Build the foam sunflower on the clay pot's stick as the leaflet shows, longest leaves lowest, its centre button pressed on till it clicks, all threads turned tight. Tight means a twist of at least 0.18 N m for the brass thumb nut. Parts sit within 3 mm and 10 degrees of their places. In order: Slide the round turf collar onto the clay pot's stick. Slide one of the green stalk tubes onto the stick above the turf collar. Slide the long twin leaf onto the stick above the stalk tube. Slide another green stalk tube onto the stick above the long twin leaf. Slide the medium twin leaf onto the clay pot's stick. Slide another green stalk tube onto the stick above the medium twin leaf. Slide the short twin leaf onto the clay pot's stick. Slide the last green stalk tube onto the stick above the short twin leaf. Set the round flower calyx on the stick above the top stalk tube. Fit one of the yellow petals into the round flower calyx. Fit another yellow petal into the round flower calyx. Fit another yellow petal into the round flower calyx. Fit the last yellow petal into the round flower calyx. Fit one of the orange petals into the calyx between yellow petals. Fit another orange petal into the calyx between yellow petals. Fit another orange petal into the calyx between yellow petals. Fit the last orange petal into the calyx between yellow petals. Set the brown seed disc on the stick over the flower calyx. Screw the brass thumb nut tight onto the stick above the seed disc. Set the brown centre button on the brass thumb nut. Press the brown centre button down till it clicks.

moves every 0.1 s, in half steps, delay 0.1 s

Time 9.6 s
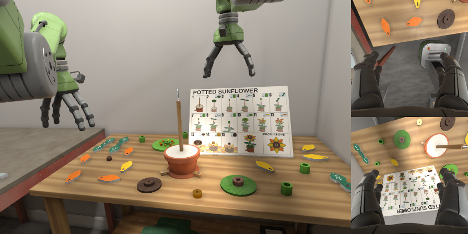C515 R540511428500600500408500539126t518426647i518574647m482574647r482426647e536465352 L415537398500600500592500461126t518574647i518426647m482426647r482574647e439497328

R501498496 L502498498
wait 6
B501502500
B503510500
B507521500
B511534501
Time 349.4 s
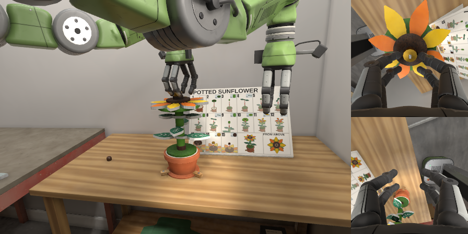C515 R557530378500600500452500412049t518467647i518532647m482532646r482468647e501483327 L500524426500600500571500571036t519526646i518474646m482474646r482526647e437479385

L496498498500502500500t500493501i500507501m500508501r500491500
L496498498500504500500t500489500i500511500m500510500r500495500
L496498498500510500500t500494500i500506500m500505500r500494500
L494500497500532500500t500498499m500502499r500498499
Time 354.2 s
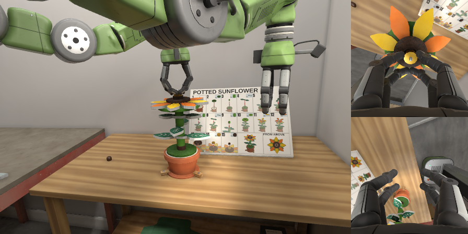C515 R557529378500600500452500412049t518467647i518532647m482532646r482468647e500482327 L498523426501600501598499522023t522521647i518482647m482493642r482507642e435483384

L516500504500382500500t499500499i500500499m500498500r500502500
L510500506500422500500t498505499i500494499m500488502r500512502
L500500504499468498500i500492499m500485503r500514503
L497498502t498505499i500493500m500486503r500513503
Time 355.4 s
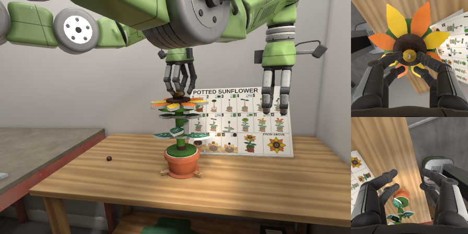C515 R557530378500600500452500412049t518467647i518532647m482532646r482468647e501482327 L501523427500600500568500574026t519521647i518479647m482484646r482517647e438478385

L487498494500570500500t500476489i500534483m500528485r500472485
L487498494500570500500m500520489r500480489
L493498492499546498500t499475489i500533484m500518490r500482490
L498498492
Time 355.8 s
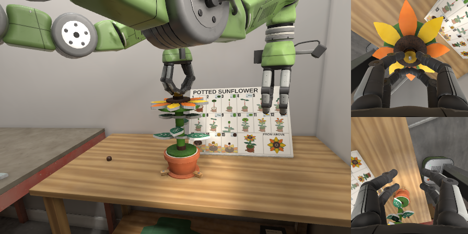C515 R557530378500600500452500412049t518467647i518532647m482532646r482468647e501482327 L498523426500600500593500536020t520519646i518483646m482495642r482505642e436481384

L499498491500504500500
hold
L499498491500504500500
L497498490499524498500
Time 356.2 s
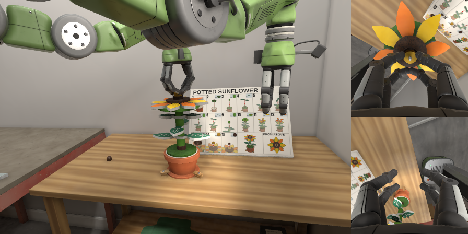C515 R557530378500600500452500412049t518467647i518532647m482532646r482468647e500482327 L498523426500600501594500533020t520519646i518483646m482495642r482505642e436481384

L494498490499546498500
L491498489500558500500
Re502498503 L491498489500556500500e501516502
L496498486497538499500
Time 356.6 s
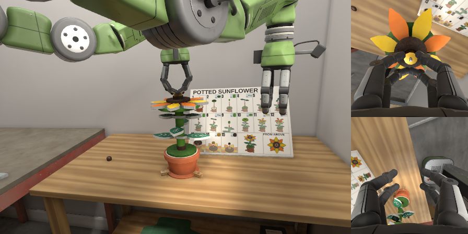C515 R557530378500600500452500412049t518467647i518532647m482532646r482468647e500482327 L497523427500600501600500503017t521518646i518485646m482495642r482505642e435483384

Re505508504 Le503502501
Lt497479490i500526486m500516491r500484491
L498498480500502500500t497481492i500524488m500514493r500485493
Li500523489m500513494r500487494
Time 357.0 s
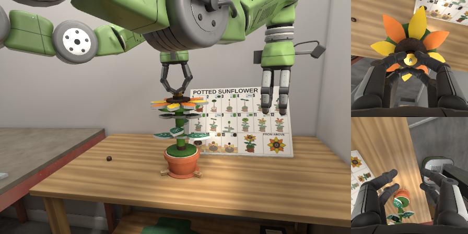C515 R557530378500600500452500412049t518467647i518532647m482532646r482468647e500483327 L496523427500600500600500492015t521517646i518486645m482495642r482505642e435484384

Lt497482492i500522489
Lt498486494i500517492m500510495r500491495
L501498481497498499500t499495498i500506498m500503498r500497498
L501498481497490499500t500500499i500499500m500499500r500501500
L507498484499450498500t500501500m500499500r500501500
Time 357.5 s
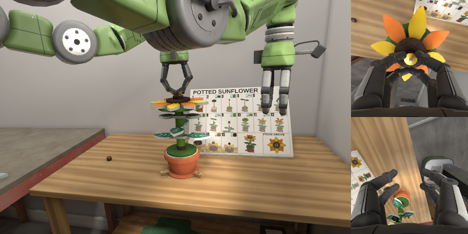C515 R557530378500600500452500412049t518467647i518532647m482532646r482468647e500483327 L496523427500600501600500492017t521519647i518485646m482494642r482506642e435484384

L513500487500404500500i500500499m500499500r500501500
L518500499500378500500t500500499i500501499m500498500r500502500
L516500507500380500500t499503499i500497499m500492501r500508501
L508500509500422500500t498505499i500494500m500486503r500514503
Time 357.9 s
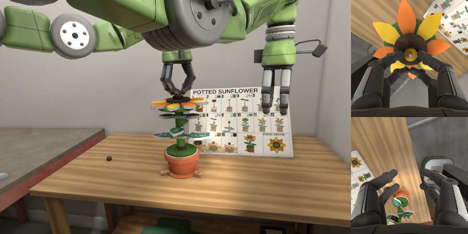C515 R557529377500600500452500412049t518467647i518532647m482532646r482468647e501483327 L499523425500600501589500545027t521523647i518481646m482492642r482508643e436481384

L501500506499468498500i500492500m500486503r500514503
Lt498501500i500495500m500489502r500511502
Li500498500m500494501r500506501
L497496495t499498500i500502500m500501501r500499501
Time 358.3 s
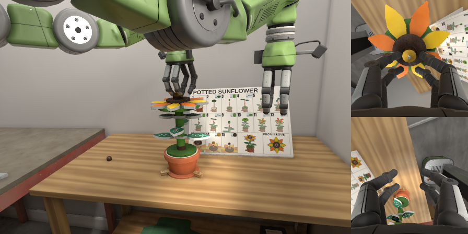C515 R557530378500600500452500412049t518467647i518532647m482532646r482468647e501483327 L500524427500600500568500574038t519528646i518474646m482478645r482522645e437478385

L497498495500502500500t500493500i500508500m500508501r500492501
L498498497500504500500t500489501i500511501m500509501r500491501
L496500498500506500500t500494499i500508499m500507498r500493498
L496498498500510500500t500487495i500517493m500516493r500484493
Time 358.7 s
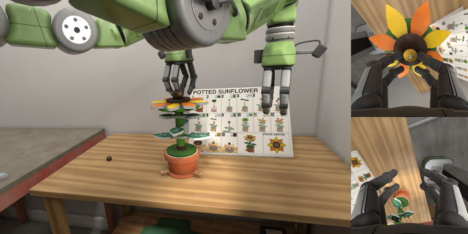C515 R557529377500600500452500412049t518467647i518532647m482532646r482468647e501483327 L500523426500600500569500573026t518522647i518480646m482482647r482518647e437478385

L492500495500532500500t500480490i500528485m500525486r500475486
L489498493500556500500t500478490i500529485m500523488r500477488
L486498492500572500500t500476490i500532485m500518491r500482491
L487498494500570500500t499476490i500531485
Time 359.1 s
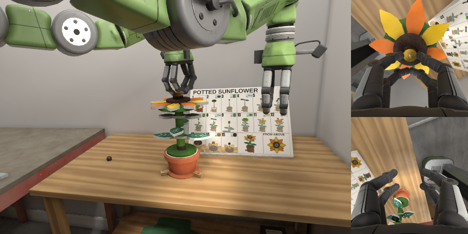C515 R557530378500600500452500412049t518467647i518532647m482532646r482468647e501483327 L500523426500600500583500556023t520520646i518481646m482495641r482506641e437480384

L493498492500546500500
L497498490500520500500
hold
hold
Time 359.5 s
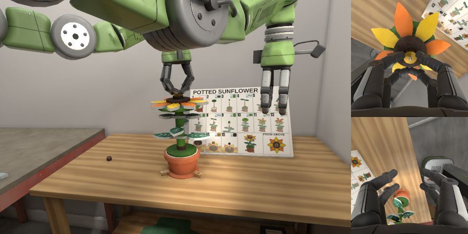C515 R557530378500600500452500412049t518467647i518532647m482532646r482468647e501483327 L498523426500600501596500527020t520519646i518483645m482495642r482505642e436481384

L501498490499498498500t498482493i501523490m500513493r500486493
L501498490499490498500t499494498i500508497m500505498r500495498
L507498491500458500500t500501500i500499500m500499500r500501500
L511498496500424500500t500501500m500499500r500501500
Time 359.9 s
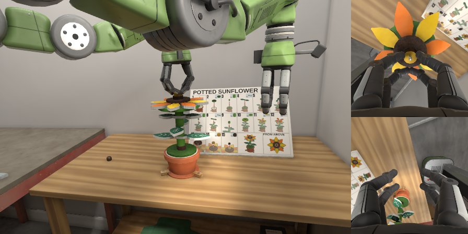C515 R557529378500600500452500412049t518467647i518532647m482532646r482468647e500483327 L498523426500600501596500529021t521520646i518483646m482495642r482506642e435481384

L514498501500404500500t500501500i500498500m500499500r500501500
L510498506499406498500t500501500i500499500m500498500r500502500
L504500507499438498500t499504499i500495500m500492501r500508501
L498500504500474500500t498506500m500486503r500513503
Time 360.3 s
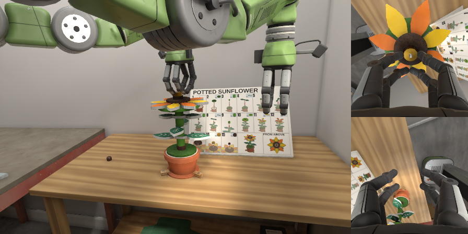C515 R557529377500600500452500412049t518467647i518532647m482532646r482468647e501483327 L501523426500600500563500577027t521523647i518480646m482492642r482508642e437477385

Lm500486503r500514503
Lt499500500i500497501m500489503r500511503
Lt499497500i500502501m500500502r500500502
L499498498500504500500t500491500i500508500r500497501
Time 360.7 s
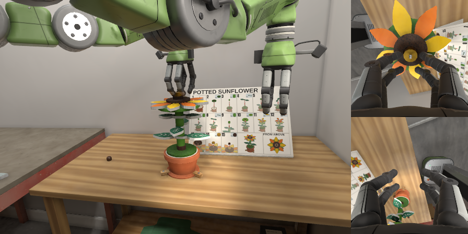C515 R557529378500600500452500412049t518467647i518532647m482532646r482468647e501483327 L501523427500600500554500584037t519528647i518475646m482478645r482522645e437477385

Lt500488500i500507500
L498498501500504500500t500495500i500505500m500505500r500495500
L496500500499510498500i500501500m500501500r500499500
L492500495499532498500t500491496i500514494m500512495r500488495
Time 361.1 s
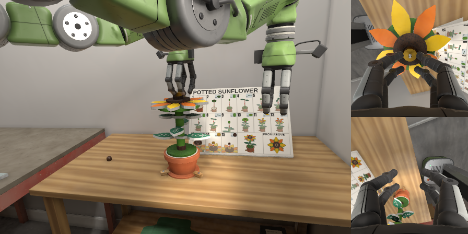C515 R557530378500600500452500412049t518467647i518532647m482532646r482468647e501483327 L501523427500600500556500583025t519520647i518480647m482481647r482519647e438476385

L488500491500556500500t500483492i500527488m500523489r500477489
L488498491500572500500t500477490i500534483m500529485r500471485
L489498493500570500500t499477490i500532484m500519490r500481490
L492498495500544500500
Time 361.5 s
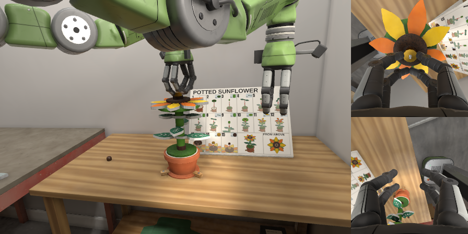C515 R557530378500600500452500412049t518467647i518532647m482532646r482468647e501483327 L500524426500600500580500560022t520520646i518481646m482495641r482505641e437479384

hold
L500496493500504500500i500530485
hold
L501498490500504500500
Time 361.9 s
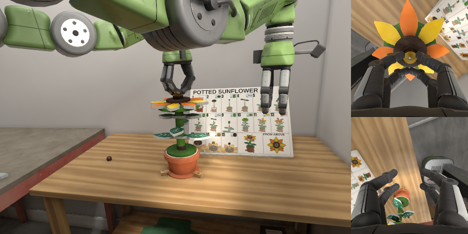C515 R557529378500600500452500412049t518467647i518532647m482532646r482468647e501483327 L498524426500600500590500543020t519519646i518483646m482495641r482505641e436480384

L497498490499524498500
L494498490499546498500
L493498488499556498500
L493498488500556500500
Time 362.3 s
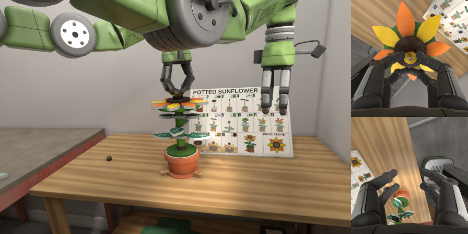C515 R557530378500600500452500412049t518467647i518532647m482532646r482468647e501483327 L498524426500600500596500528019t520519646i518484646m482495641r482505641e435481384

L496498486500538500500
hold
hold
hold
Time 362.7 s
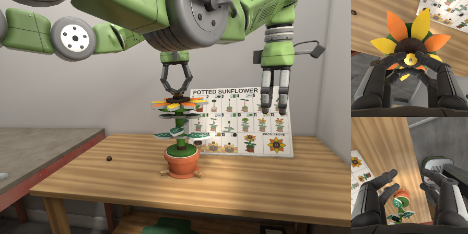C515 R557530378500600500452500412049t518467647i518532647m482532646r482468647e500483327 L497524427500600501600500503016t520518646i518486645m482495641r482505641e435482384

Lt499489496i500514494m500509496r500492496
Lt500499500i500501500m500501500r500499500
Lt500501500i500499500m500499500r500501500
L502498483t499501500i500499500m500499500r500501500
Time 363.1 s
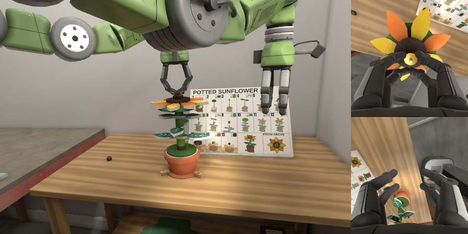C515 R557530378500600500452500412049t518467647i518532647m482532646r482468647e500483327 L497523427500600501600500502018t521519647i518485645m482494642r482506642e435482384

Lt499500499i500500499m500498499r500502499
Lt499501499i500501499m500498500r500502500
Lt499505499i500495499m500488502r500511502
Lt498506500i500493500m500486504r500514504
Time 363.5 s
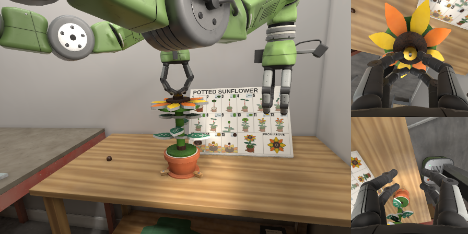C515 R557529377500600500452500412049t518467647i518532647m482532646r482468647e501483327 L497523424500600501600500502026t521522647i518480646m482492642r482508641e435482383

Lt498504500i500493500m500486504r500514504
Lt499500501i500496501m500491503r500509503
L497498499500492500500t500499500i500499500
L497498502500478500500i500500501m500497501r500503501
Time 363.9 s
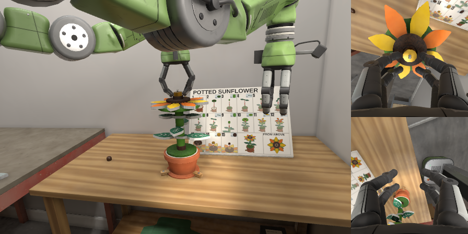C515 R557530378500600500452500412049t518467647i518532647m482532646r482468647e501483327 L497524425500600500600500502037t518527647i518474646m482477646r482523646e435482384

L497498506500466500500
L498500508500462500500m500499500
L498500508500460500500
L495500508500460500500
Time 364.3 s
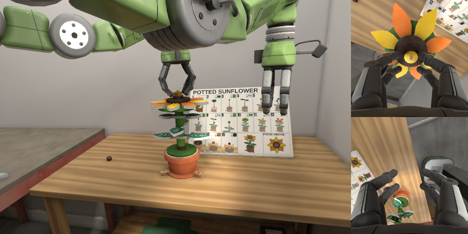C515 R557529377500600500452500412049t518467647i518532647m482532646r482468647e501483327 L497523426500600500597500522037t519526646i518473647m482474647r482525647e435481384

L495498508501460497500
L495500508502462499500
L497500506500462500500
L498498508500462500500
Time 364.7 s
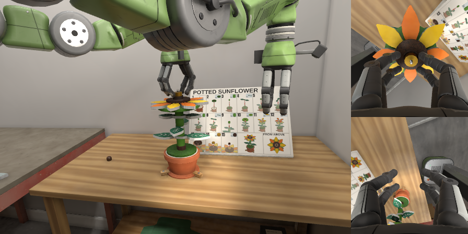C515 R557529378500600500452500412049t518467647i518532647m482532646r482468647e501483327 L497524428500600500587500549037t519526646i518473647m482474647r482526647e435480385

L497498506500470500500
L498500504500484500500
hold
hold
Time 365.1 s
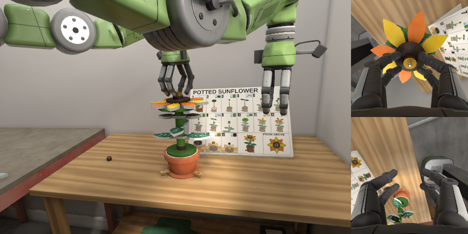C515 R557530378500600500452500412049t518467647i518532647m482532646r482468647e501483327 L497524429500600500575500566037t519526646i518473647m482474647r482526647e435478386

hold
Lt500496500i500506500m500505500r500495500
hold
Lt500496500i500506500m500505500r500495500
Lt500496500i500506500m500505500r500495500
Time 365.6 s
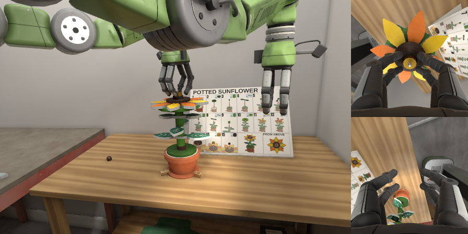C515 R557529378500600500452500412049t518467647i518532647m482532646r482468647e501483327 L497524429500600500575500566028t519523646i518478647m482478647r482522647e435478386

Lt500496500i500506500m500505500r500495500
Lt500496500i500506500m500505500r500495500
Lt500496500i500506500m500505500r500495500
Lt500496500i500506500m500505500r500495500
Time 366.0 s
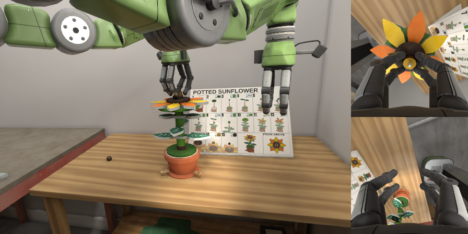C515 R557529378500600500452500412049t518467647i518532647m482532646r482468647e501483327 L497524429500600500575500566017t519518646i518485647m482484647r482516647e435478386

Lt500496500i500506500m500505500r500495500
Lt500496501i500506500m500505500r500495500
Lt500496501i500506500m500505500r500499500
Lt500495500i500502499m500505500
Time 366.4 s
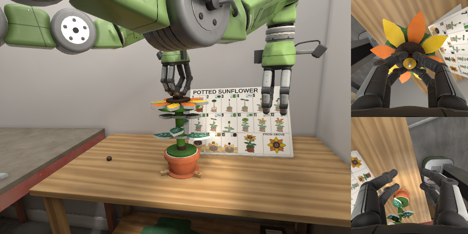C515 R557529378500600500452500412049t518467647i518532647m482532646r482468647e501483327 L497524429500600500575500566008t519513647i518489648m482489647r482513647e435478386

Lt500494499m500501499r500500499
Lt500494499m500500499
L497498499500506500500t500496498i500509496m500507497r500492497
L497498499500516500500t500490495i500520491m500519492r500482492
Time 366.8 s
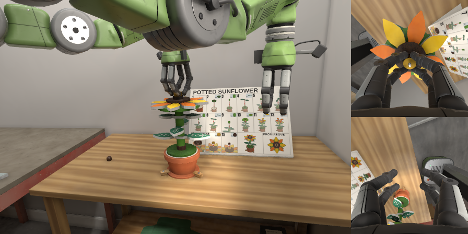C515 R557529378500600500452500412049t518467647i518532647m482532646r482468647e501483327 L497524430500600500576500565003t519508647i518489647m482490647r482513647e435478386

L496498498500526500500t499487493i500526487m500524488r500477489
L497496499501530497500t499487493r500478490
L500496500501530497500t499486492i500528485m500521488r500479489
L499496503499530498500t499484491i500531482m500521487r500477487
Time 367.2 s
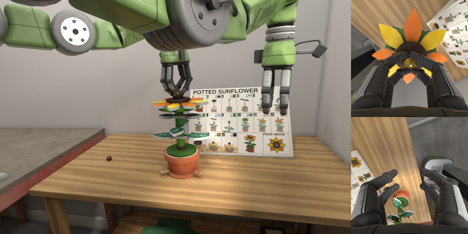C515 R557529377500600500452500412049t518467647i518532647m482532646r482468647e501483327 L497524429500600500586500551000t520505645i518490648m482498644r482507645e435479386

L499496503499530498500t498484491i500533481m500521486r500476486
L499496503501530497500m500519487
L501496502502524499500
hold
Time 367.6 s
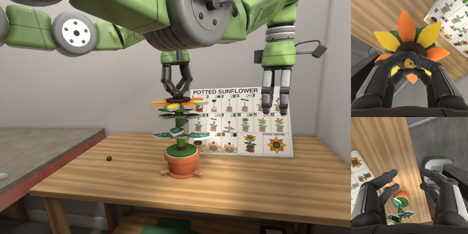C515 R557529378500600500452500412049t518467647i518532647m482532646r482468647e501483327 L497524429499600500595501533000t520501644i518490648m482501643r482508645e436480386

L500496500501504497500t498487492i500533480m500520487r500473485
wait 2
Lt499491494i500529483m500515490r500476487
Lt499504499i500512492m500499498r500492495
Lt499519502i500492498m500480503r500510500
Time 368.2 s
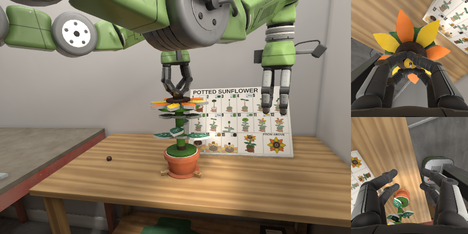C515 R557529378500600500452500412049t518467647i518532647m482532646r482468647e501483327 L497524429499600500595501530000t520501644i518490648m482502642r482509646e436480386

Lt499524503i500484499m500472504r500517501
Lt499525504i500483499m500469505r500520502
Lt499513501i500488500m500476502r500512501
Lt499503501i500496501m500493501r500504501
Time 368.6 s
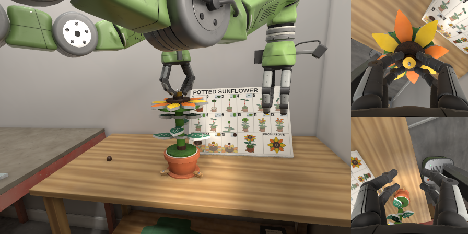C515 R557530378500600500452500412049t518467647i518532647m482532646r482468647e501483327 L497524429500600500596500530030t519524646i518478646m482479646r482522646e436480386

Lt499498500m500501500
Li500501500m500505500
hold
L498498497500492500500
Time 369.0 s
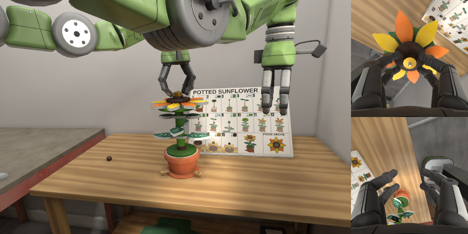C515 R557529378500600500452500412049t518467647i518532647m482532646r482468647e501483327 L497524429500600500596500529037t518527647i518473647m482472647r482527647e436480386

L502498492500478500500
L506498487500468500500
L506498487500466500500
L506498487500466500500
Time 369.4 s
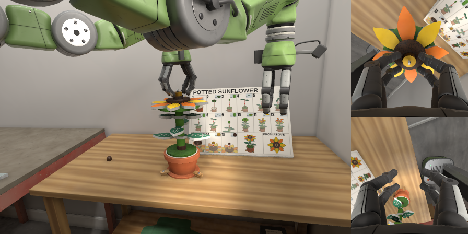C515 R557530378500600500452500412049t518467647i518532647m482532646r482468647e501483327 L498524428500600500591500542036t518526646i518474646m482474646r482526647e436479385

L508498486500464500500
L506498490500472500500
L501498495499486498500
hold
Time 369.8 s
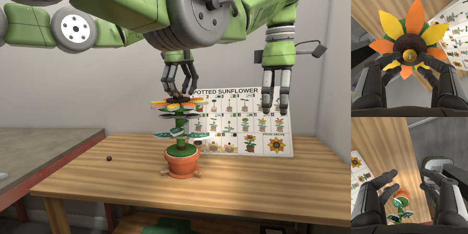C515 R557529378500600500452500412049t518467647i518532647m482532646r482468647e501483327 L500524426500600500579500562036t518526646i518474646m482474646r482526647e437478384

hold
hold
Lt500495500i500504500m500505500r500494500
hold
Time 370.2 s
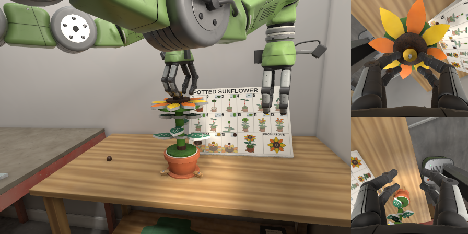C515 R557529378500600500452500412049t518467647i518532647m482532646r482468647e501483327 L500524426500600500578500563036t518526646i518474646m482474646r482526647e437478384

L497498499t500495500i500504500m500505500r500494499
Lt501500500i500504500m500505500r500494499
Lt500501500i500504500m500505500r500495500
Li500504500m500505500r500496500
